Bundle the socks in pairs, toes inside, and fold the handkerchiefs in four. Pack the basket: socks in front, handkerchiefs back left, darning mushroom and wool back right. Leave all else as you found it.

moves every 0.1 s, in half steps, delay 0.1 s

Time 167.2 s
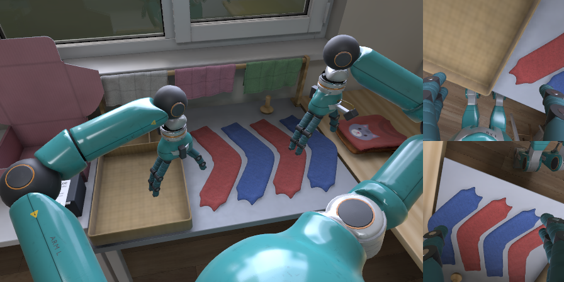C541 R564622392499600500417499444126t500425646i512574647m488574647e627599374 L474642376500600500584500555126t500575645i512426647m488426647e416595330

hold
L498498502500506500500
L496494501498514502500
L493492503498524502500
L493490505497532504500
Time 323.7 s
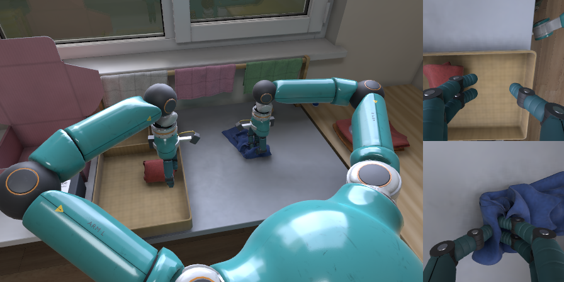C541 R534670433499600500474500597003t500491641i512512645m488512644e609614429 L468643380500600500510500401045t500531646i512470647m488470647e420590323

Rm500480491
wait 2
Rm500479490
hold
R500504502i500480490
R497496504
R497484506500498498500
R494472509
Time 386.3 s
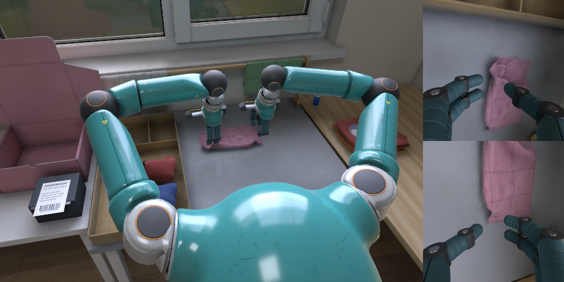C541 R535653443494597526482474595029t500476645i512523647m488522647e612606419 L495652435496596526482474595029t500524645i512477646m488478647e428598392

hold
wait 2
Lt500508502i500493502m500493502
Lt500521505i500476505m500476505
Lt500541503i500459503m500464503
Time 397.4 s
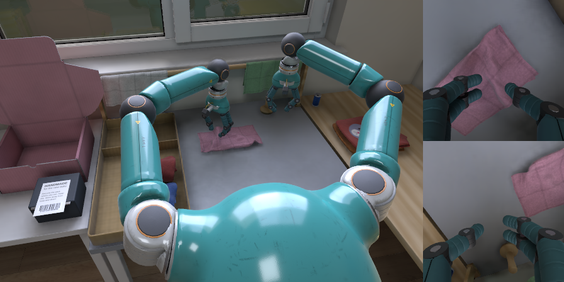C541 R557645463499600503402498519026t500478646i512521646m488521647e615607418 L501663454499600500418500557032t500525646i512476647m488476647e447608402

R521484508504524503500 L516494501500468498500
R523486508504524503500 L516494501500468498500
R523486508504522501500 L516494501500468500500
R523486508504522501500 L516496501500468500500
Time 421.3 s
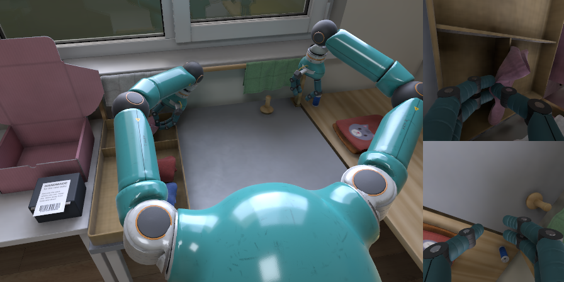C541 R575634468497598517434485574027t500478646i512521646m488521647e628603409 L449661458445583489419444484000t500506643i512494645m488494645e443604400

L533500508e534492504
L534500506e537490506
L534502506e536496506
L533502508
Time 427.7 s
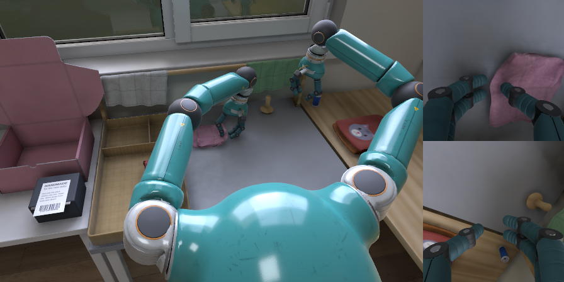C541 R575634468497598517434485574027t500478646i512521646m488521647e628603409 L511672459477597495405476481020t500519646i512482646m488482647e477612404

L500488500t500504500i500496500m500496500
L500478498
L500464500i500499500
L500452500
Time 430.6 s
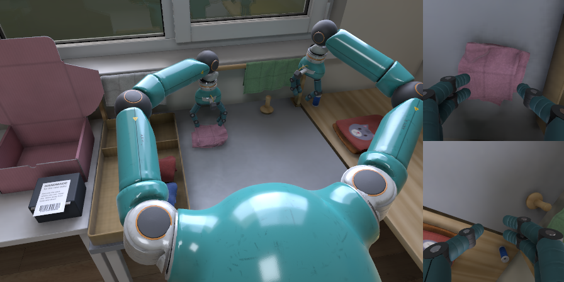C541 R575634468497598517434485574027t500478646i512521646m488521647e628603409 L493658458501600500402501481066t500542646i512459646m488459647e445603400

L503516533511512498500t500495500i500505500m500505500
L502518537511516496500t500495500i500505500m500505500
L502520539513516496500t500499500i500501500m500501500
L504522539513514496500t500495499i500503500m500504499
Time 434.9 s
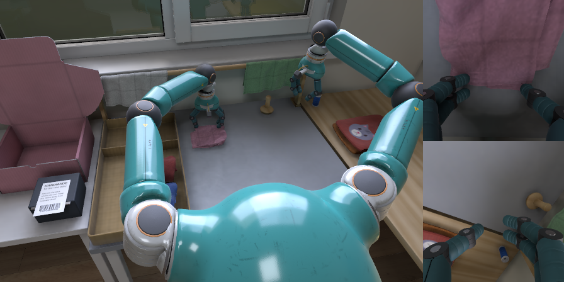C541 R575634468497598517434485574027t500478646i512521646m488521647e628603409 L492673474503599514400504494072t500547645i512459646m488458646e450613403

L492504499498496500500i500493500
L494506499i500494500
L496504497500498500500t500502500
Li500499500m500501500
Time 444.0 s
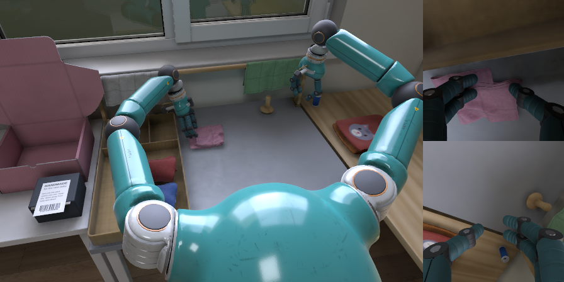C541 R575634468497598517434485574027t500478646i512521646m488521647e628603409 L479672465533594491511506599042t500529645i512470647m488470646e435623400

L501506508500500502500t500490497i500511498m500509498
Lt500492498i500510498m500507499
L501506506500498500500t500495499i500508499m500506499
L501504506t500496500m500504500
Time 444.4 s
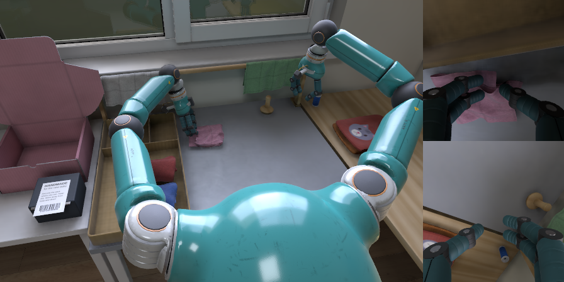C541 R575634468497598517434485574027t500478646i512521646m488521647e628603409 L479673466533594490510507599018t500515642i512479644m488481644e437623401

L501504506498500500500t500496500i500506500m500504500
L501506506m500503500
L501506506498500502500t500496500i500506500m500504500
L501506506
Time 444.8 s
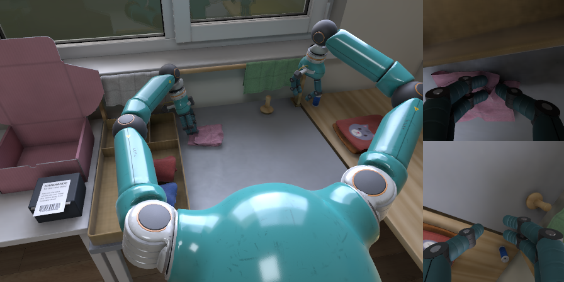C541 R575634468497598517434485574027t500478646i512521646m488521647e628603409 L479673467533594489510508599009t500511641i512484644m488486644e439623401

L501506506t500497500i500506500m500504500
L501506506498500502500t500497499i500506499
L501506506t500498500i500505500
Lt500501502i500502501m500500501
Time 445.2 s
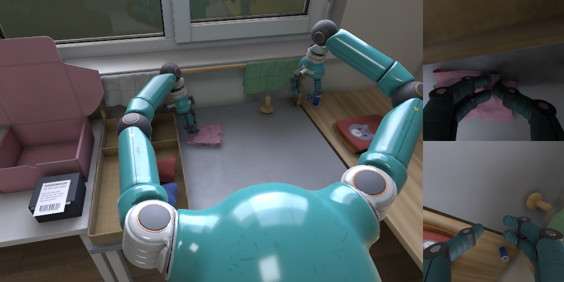C541 R575634468497598517434485574027t500478646i512521646m488521647e628603409 L479673468532594488509510599002t500507641i512488644m488490644e443623403

L500506502t500503502i500500501m500498501
Lt500504502i500500501
Lm500498501
Lt500503502i500499502
Lm500498501
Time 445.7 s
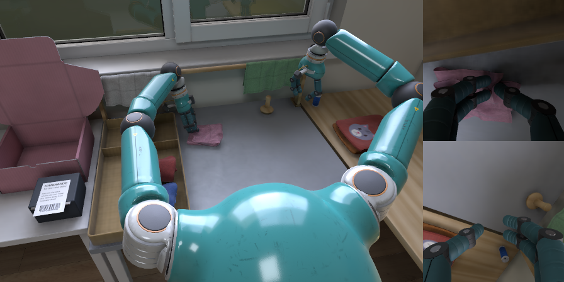C541 R575634468497598517434485574027t500478646i512521646m488521647e628603409 L479673468532594488509510599005t500510644i512489644m488488645e444623403

Lt500502501i500498502
L500506500t500502501
L500502500t500504501i500496502m500497501
L500500500t500510501i500490502m500492501
L500496500t500513501i500487502m500489501
L502492500t500510500i500490501m500493500
L502484500t500515500i500487500m500489500
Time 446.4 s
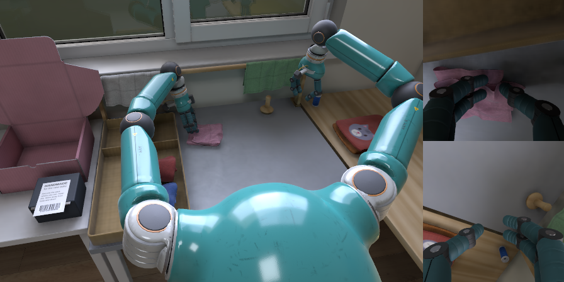C541 R575635468497598517434485574027t500478646i512521646m488521647e628603409 L479672468532594488509510599020t500519645i512482647m488481647e444622403

L505476497500498502500t500506500i500494500m500495500
L509468493501494506500t500511500i500488500m500488500
L514470488504490513500t500513500i500486500m500485500
L519478485505486517500
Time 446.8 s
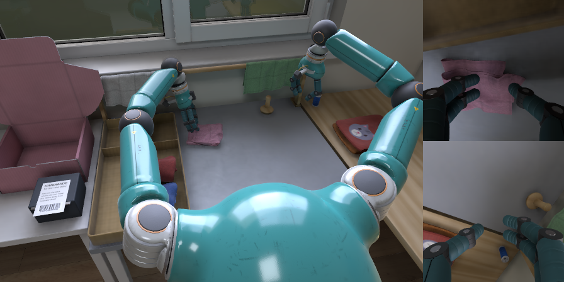C541 R575634468497598517434485574027t500478646i512521646m488521647e628603409 L480667468530595489507510599042t500530645i512471647m488472647e443619403

L523486484505484519500
L523490482503484519500
L523490482503486519500t500501500
L523490482505486519500
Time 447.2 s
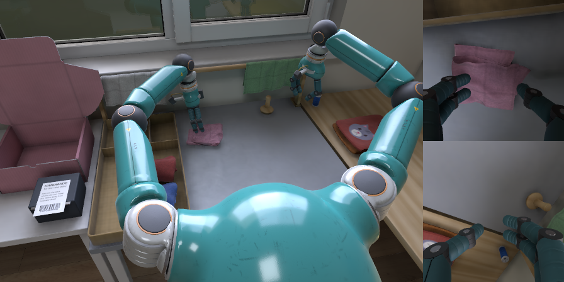C541 R575634468497598517434485574027t500478646i512521646m488521647e628603409 L484664464518598495495506600066t500542645i512460647m488459647e440615401

L523490482505484519500
L525488482505484519500
L518492487504488515500
L509496493
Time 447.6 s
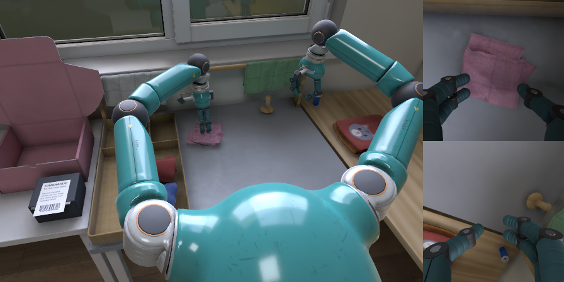C541 R575634468497598517434485574027t500478646i512521646m488521647e628603409 L489661460503600500483501598066t500542645i512459647m488459647e442611401

hold
hold
hold
L500508502500506502500t500492500i500508500m500508500
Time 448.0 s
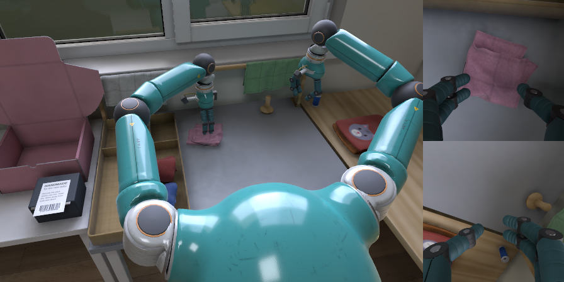C541 R575634468497598517434485574027t500478646i512521646m488521647e628603409 L490661460501600501480500598066t500542645i512459647m488459647e443610401

L499516504500510502500t500488500i500512500m500512500
L499522506500514500500t500488500i500512500m500512500
L499524506500518500500t500497500i500502500m500502500
L499526506500520500500t500493499i500506499m500506499
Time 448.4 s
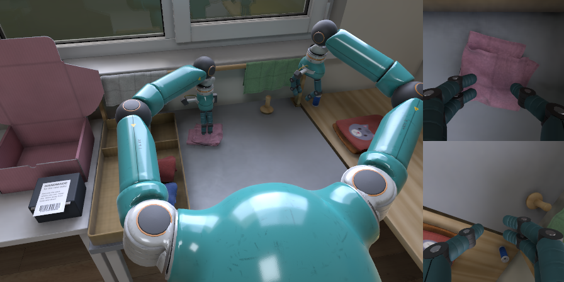C541 R575634468497598517434485574027t500478646i512521646m488521647e628603409 L490664460500600500489500599045t500531646i512470647m488469647e444611402

L499526506500518500500t500498500i500502500m500502500
L499526504500514500500t500493499i500507499m500506499
L500526502t500498500i500502500m500501500
L500522500500502500500t500501500i500499500
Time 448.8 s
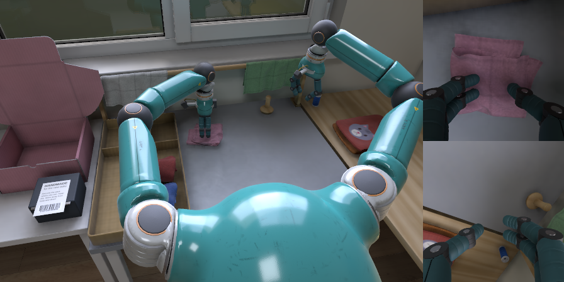C541 R575634468497598517434485574027t500478646i512521646m488521647e628603409 L490670461500600500501500600037t500527645i512474646m488473646e444614402

L502516500i500498500
L502508500
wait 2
Li500499501
L500504500m500499501
L500506500
Li500498501
hold
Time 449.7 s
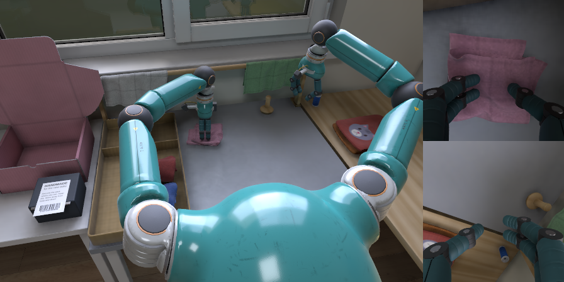C541 R575634468497598517434485574027t500478646i512521646m488521647e628603409 L490673462500600500501500600039t500529645i512473647m488473646e444616402

L500508500m500498501
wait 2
Lt500499500i500501500m500501500
Lt500494499i500505499m500505499
Lt500489497i500509498m500509498
Lt500487497i500510498m500510498
Lt500490497i500509498m500509498
Lt500494499i500507499m500506499
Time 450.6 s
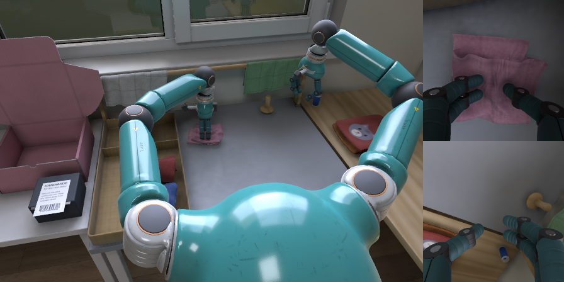C541 R575634468497598517434485574027t500478646i512521646m488521647e628603409 L490673461500600500501500600023t500520643i512480645m488479645e444616402

Lt500498500i500503500m500503500
L498504502t500502502i500500501m500500501
L498506502t500503502m500499502
Lt500503502i500498502
Lt500503502m500499502
hold
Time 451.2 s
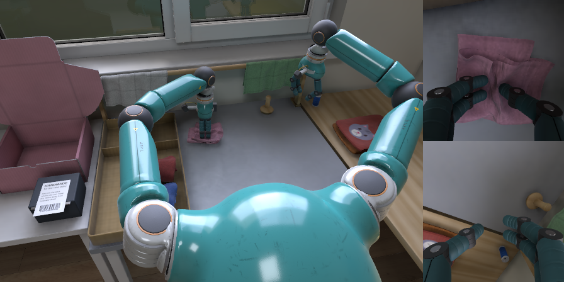C541 R575634468497598517434485574027t500478646i512521646m488521647e628603409 L490673462500600500501500600015t500516644i512484645m488484645e444616402

Lm500498501
Lt500503501i500497501m500497501
Lt500505501i500495501m500496501
L498508500m500495501
Lt500505501i500494501
Lt500505502i500494502m500494502
Lt500501501i500498501m500498501
Lt500496499i500503500m500502500
L500508500t500491497i500506499m500506499
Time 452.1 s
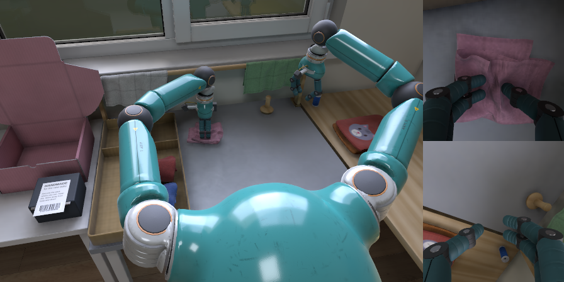C541 R575634468497598517434485574027t500478646i512521646m488521647e628603409 L490673462500600501501499600021t500519645i512482646m488482646e444616402

Lt500490496i500507498m500507498
L498506500t500491497i500507498m500507498
Li500506499m500506499
L498506502t500497500m500503500
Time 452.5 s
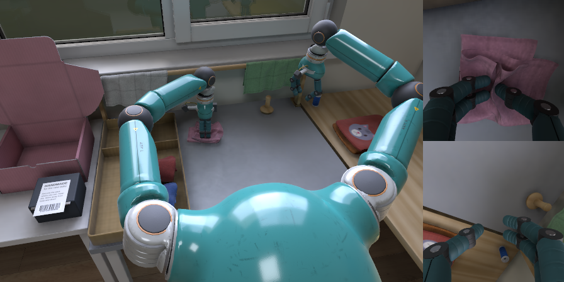C541 R575634468497598517434485574027t500478646i512521646m488521647e628603409 L490673461500600500501500600004t500509641i512489644m488489644e444616402

Lt500500501i500501501m500501501
L500506500t500502502i500499501m500498501
Lt500503502i500498502m500498502
hold
L500508502t500503502
Lt500500501i500500501m500500501
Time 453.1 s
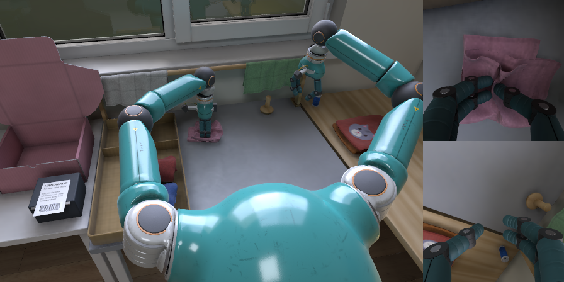C541 R575634468497598517434485574027t500478646i512521646m488521647e628603409 L490673462500600501501499600002t500509643i512491644m488491644e444616402

Lt500495498i500504499m500503499
L498508500t500493497i500505498m500505498
Li500505499m500505499
Li500505499
hold
Lt500494498m500505499
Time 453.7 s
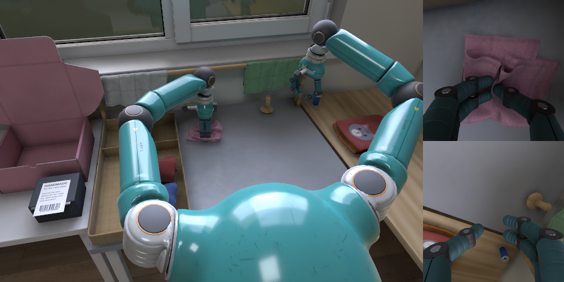C541 R575634468497598517434485574027t500478646i512521646m488521647e628603409 L490673461500600500501500600000t500508643i512492645m488492645e444616402

hold
Li500505498
Lt500493497m500506498
Li500506498
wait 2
Li500505498m500505498
Lt500499500i500501500m500501500
Lt500506502i500495501m500495501
Lt500509503i500492502m500493502
Lt500510503i500491502m500492502
Lt500510503i500491503m500491503
Lt500510503i500491503m500491503
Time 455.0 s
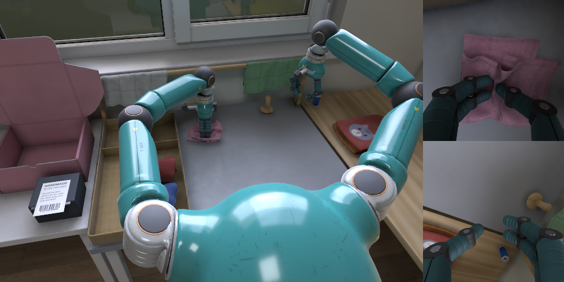C541 R575634468497598517434485574027t500478646i512521646m488521647e628603409 L490673462500600501501499600007t500512644i512488645m488488645e444616402

Lt500509503
Lt500511502i500489502m500489502
L498510500t500511502i500489502m500489502
L498508500i500490502m500490502
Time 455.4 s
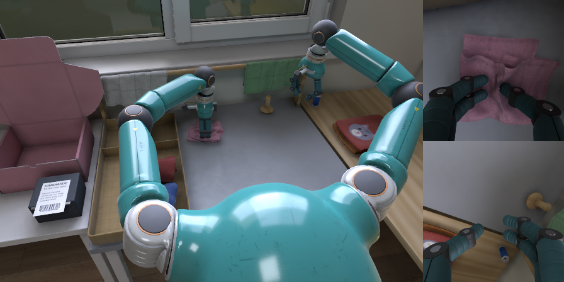C541 R575634468497598517434485574027t500478646i512521646m488521647e628603409 L490673462500600501501499600019t500519645i512483646m488483646e444616402

Lt500507501i500492501
L500508498t500507501i500491501m500491501
Lm500491501
Lt500508500i500490501m500489501
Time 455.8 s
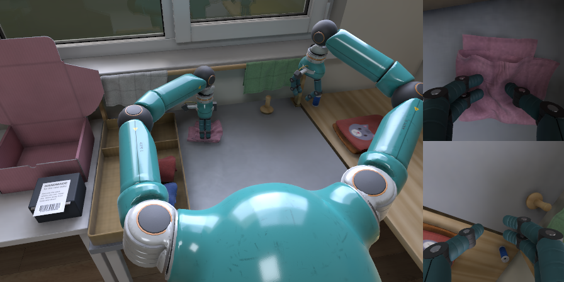C541 R575634468497598517434485574027t500478646i512521646m488521647e628603409 L490672462500600501501499600032t500526646i512477647m488478647e444616402

L498506500
Lt500508499i500490500m500490500
Lt500503500
Li500491500m500491500
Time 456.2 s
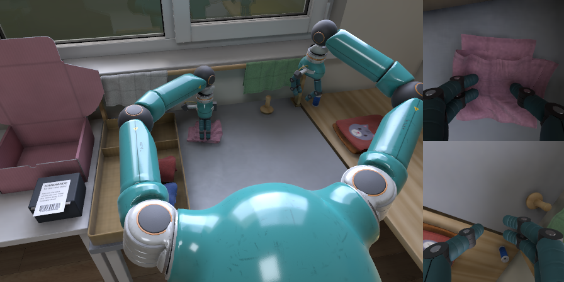C541 R575634468497598517434485574027t500478646i512521646m488521647e628603409 L490673462500600500501500600046t500533646i512470647m488470647e444616402

L500506498t500499500i500499500m500499500
Lt500494498i500507499m500506499
Lt500489497i500512498m500511498
L500508500t500487497i500512498m500512498
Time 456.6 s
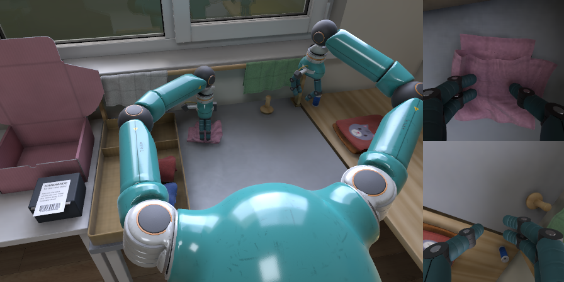C541 R575634468497598517434485574027t500478646i512521646m488521647e628603409 L490673462500600500501500600042t500529645i512470646m488470646e444616402

Lt500492498i500509499
Lt500497500m500505500
Lt500501501i500502501m500502501
Lt500502502
Lt500502502m500500502
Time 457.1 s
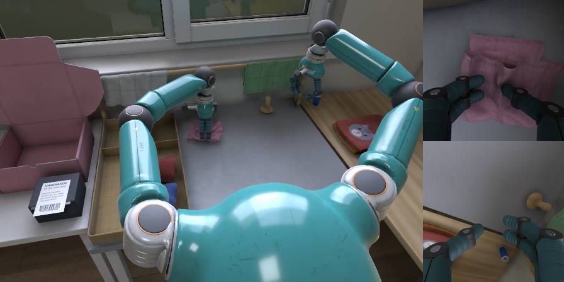C541 R575634468497598517434485574027t500478646i512521646m488521647e628603409 L490673461500600500501500600023t500520643i512480645m488480645e444616402

Lt500502501i500499501m500499501
Lm500499501
L498504502498500500500t500502501
L497504504496500499500t500502501i500498501m500498501
L499506506t500506501i500493501m500493501
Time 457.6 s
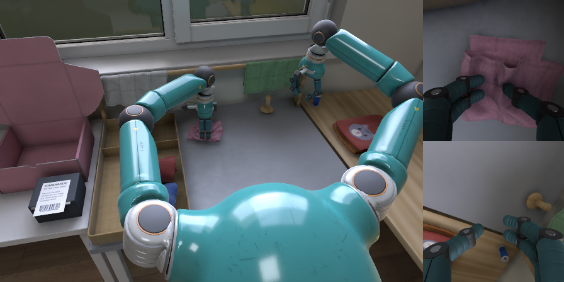C541 R575634468497598517434485574027t500478646i512521646m488521647e628603409 L490673462500600499501501600025t500522644i512480646m488480646e444616402

L499506506498500500500t500504501i500497501m500496501
L499506506t500510501i500491501m500490501
L499506506t500508501i500495501m500494501
Lt500514502i500488501m500488501
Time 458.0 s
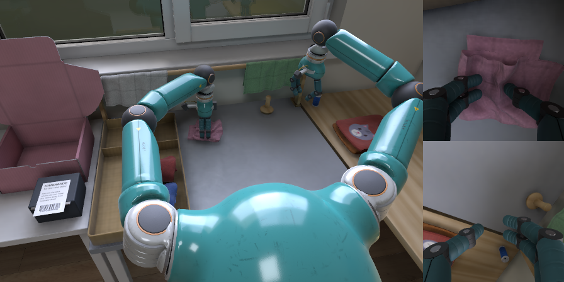C541 R575634468497598517434485574027t500478646i512521646m488521647e628603409 L490673463501600498501502600032t500524644i512475646m488475646e446617403

L499504504t500509501i500493501m500493501
L499506504t500514500i500487500m500487500
L499506506502500500500t500510500i500492500m500492500
L497506506t500515501i500488500m500488500
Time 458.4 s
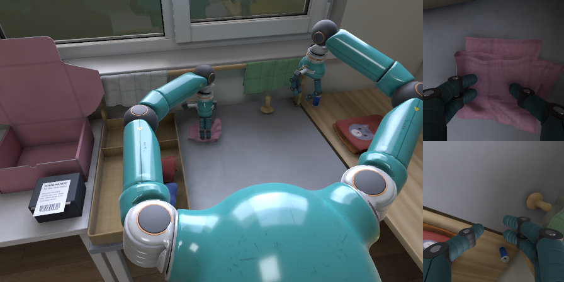C541 R575634468497598517434485574027t500478646i512521646m488521647e628603409 L490673463501600498501502600047t500532645i512468646m488468646e447617403

L497504506t500513501
L499506506t500515500i500489500m500489500
L499506506t500514500i500490500m500491500
L499506506m500491500
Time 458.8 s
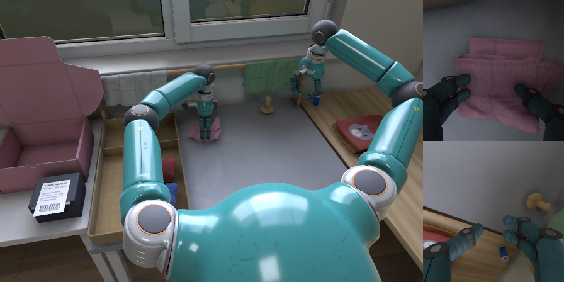C541 R575634468497598517434485574027t500478646i512521646m488521647e628603409 L490673465500600499501501600063t500539645i512460646m488460646e448617403

L499504506i500496500m500493500
Lt500492500i500508500m500506500
Lt500476496i500520498m500517498
L500506500t500463491i500529495m500527495
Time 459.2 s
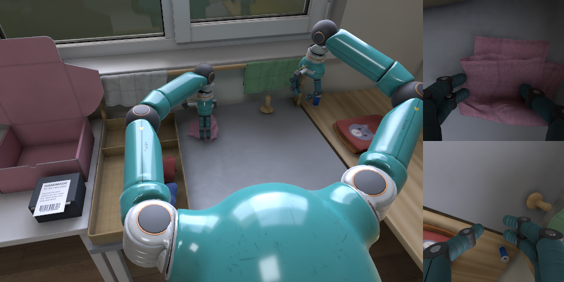C541 R575634468497598517434485574027t500478646i512521646m488521647e628603409 L490673466500600499501501600068t500543645i512457646m488459646e448617403

Lt500466490i500527495m500526495
Lt500480494i500519496m500519496
Lt500495501i500509500m500509500
Lt500504505i500502502m500502502
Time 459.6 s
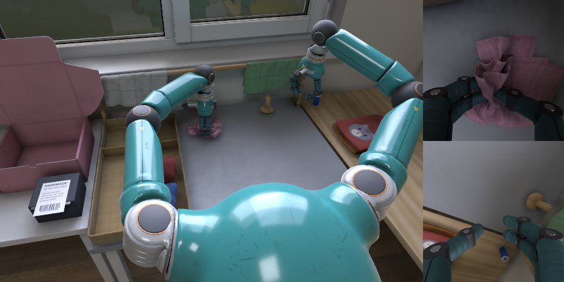C541 R575634468497598517434485574027t500478646i512521646m488521647e628603409 L490674465500600499501501600006t500508637i512485642m488486642e449617404

Lt500506506i500498503m500499503
Li500499502m500499502
Li500499502
hold
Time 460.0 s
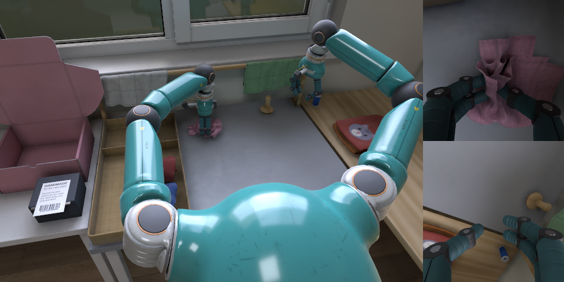C541 R575634468497598517434485574027t500478646i512521646m488521647e628603409 L490673465500600499501501600011t500513643i512484645m488486644e449617404

Lt500502501m500499501
Lt500503502i500499501m500498502
Li500498501
Lt500503502
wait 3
L498502498
L499502496t500507502i500494501m500494501
L501502496t500518502i500484501m500483501
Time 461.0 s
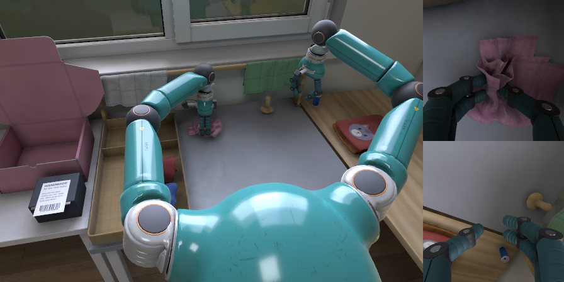C541 R575634468497598517434485574027t500478646i512521646m488521647e628603409 L490673465500600499501501600014t500515644i512483646m488485646e448617403

L501502496t500525501i500478501m500476501
L501502496t500524500i500480500m500477500
L501504496t500520499
L501504496t500514499
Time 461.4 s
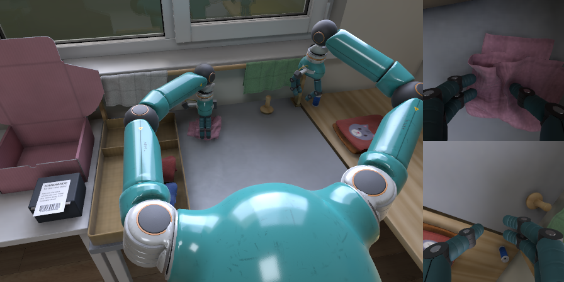C541 R575634468497598517434485574027t500478646i512521646m488521647e628603409 L490673464500600499501501600053t500535646i512465647m488466647e448617403

L501502494t500510500
Lt500506500
L501502496m500496500
L501502494t500496500i500503500m500502500
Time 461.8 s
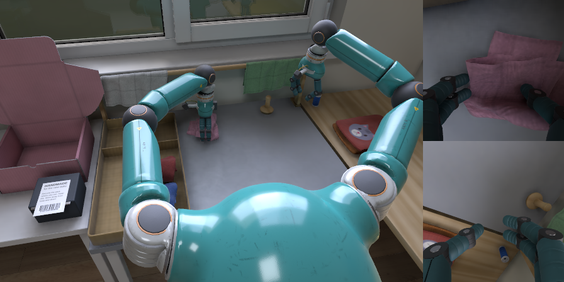C541 R575634468497598517434485574027t500478646i512521646m488521647e628603409 L490673463500600499501501600071t500548645i512459647m488461646e447617403

L501500494t500488500i500508499m500507500
L500496498502500500500t500482499i500512499m500512499
L500488500t500484499i500511499m500511499
L500478500i500508499m500509499
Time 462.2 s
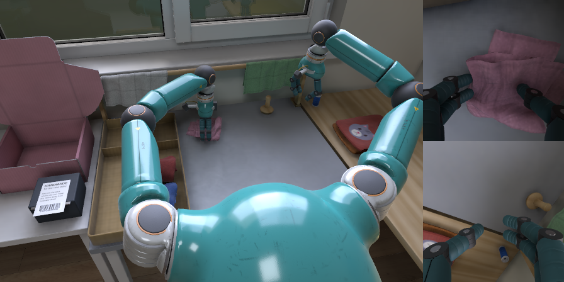C541 R575634468497598517434485574027t500478646i512521646m488521647e628603409 L491673462500600500501500600056t500538645i512465646m488466646e445616403

L500470500t500495500i500506500m500506500
L500462500t500506501i500495501m500493501
L500456500t500513501i500487501m500485501
L500456500t500513501
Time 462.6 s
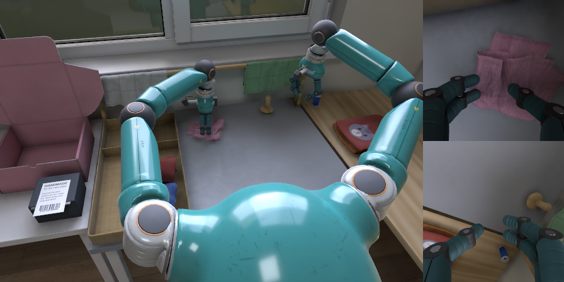C541 R575634468497598517434485574027t500478646i512521646m488521647e628603409 L491666462500600500501500600039t500529644i512472646m488474646e446613402

L500460500
L500468500
L500478500
L502490500
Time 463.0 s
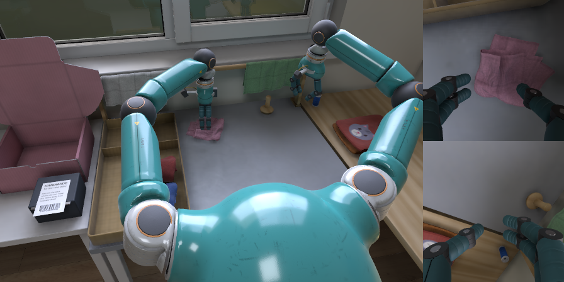C541 R575634468497598517434485574027t500478646i512521646m488521647e628603409 L490658462500600500501500600065t500542645i512460646m488460646e447609402

hold
L500500500
hold
R498500500500498500500t500503500i500498500m500498500 Lt500496500i500504500m500504500
R488504502502492498500t500505498i500497499m500497499 L493504505500502502500t500488500i500512500m500512500
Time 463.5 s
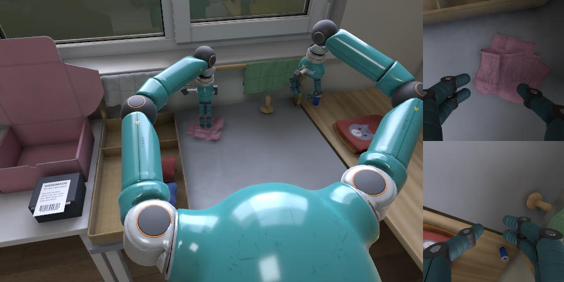C541 R575634468497598517434485574027t500478646i512521646m488521647e628603409 L491656462500600500501500600066t500542645i512460646m488459646e448608402

R475508506504484499500t500502500i500498500m500498500 L488508508500504502500t500488500i500512500m500512500
R464512508505476497500t500505498i500496499m500496499 L484512511500506502500t500488500i500512500m500512500
R460514510505472497500t500499501i500500501m500500501 L480512513498506502500t500497500i500503500m500502500
R456514509507470497500 L479512515497506504500t500486497i500511498m500511498
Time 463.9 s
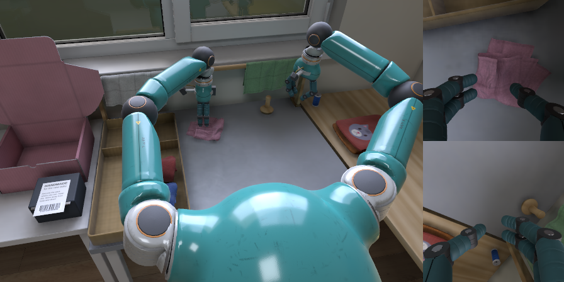C541 R570636469496598519426484566020t500481645i512519646m488518646e625604410 L488658464499600500504500600043t500531646i512471647m488471646e448609402

R456514509507470497500 L479512515499506504500t500497500i500502500m500502500
R456514509507470495500 L479512515499506504500t500487496i500510498m500510498
R456514511507470495500 L477512514499506504500t500502501i500500501m500500501
R456514511507470497500 L479512515498506502500t500493498i500505499m500505499
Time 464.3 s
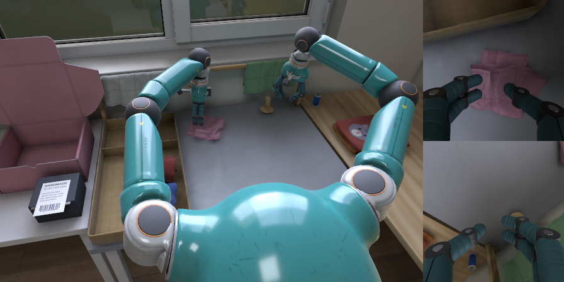C541 R561639471494597523413484547022t500480646i512519647m488519647e621605414 L484660467497600498509502600028t500522644i512477646m488477646e450611403

R456514509507470497500 L479512515498506502500t500505502i500497501m500498501
R458514509507470497500 L482514513499506504500i500498501
R456514509507470497500e475504514 L484516513499506504500
R456514511507470497500e476500512 L486518514500504502500
